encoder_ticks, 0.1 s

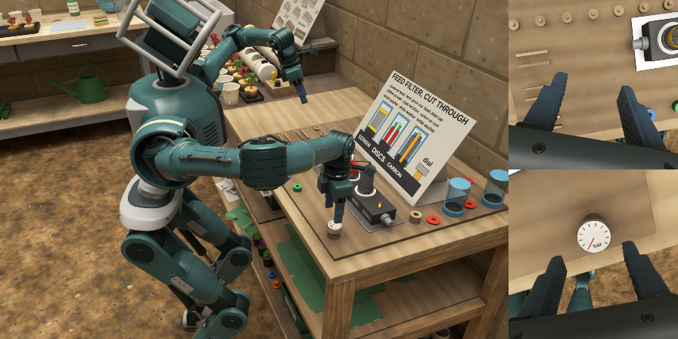R joints 114 39 -121 103 -75 71 42, 461 -182 101, 0 1 -100, 24 -97 -1, 57. L joints 118 69 -95 126 -87 90 57, 406 272 235, 34 0 -94, 0 -100 0, 51. Torso joints 334. Base. Camera 306 -1074 834, -5 83 -55, 100 3 -4
3342,2489,667,3215,1199,2853,2530,57,3386,2834,966,3482,1062,3074,2694,51,334,0,0,2048

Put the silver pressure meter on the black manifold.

3322,2486,662,3203,1189,2839,2525,57,3385,2832,965,3481,1061,3074,2696,51,334,0,0,2048
